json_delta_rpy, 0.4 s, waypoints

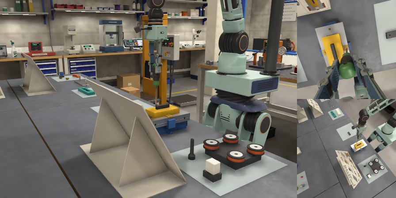R 416 -100 272, 0 0 -100, 3 -100 0, 31. Base. Camera 1078 878 442, -52 -81 -26, -84 54 0

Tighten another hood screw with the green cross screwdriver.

{"arm": {"position": {"x": -1.7, "y": 5.3, "z": -0.5}, "rotation": {"roll": 0.5, "pitch": 0.2, "yaw": 52.3}, "grip": 0.00}}
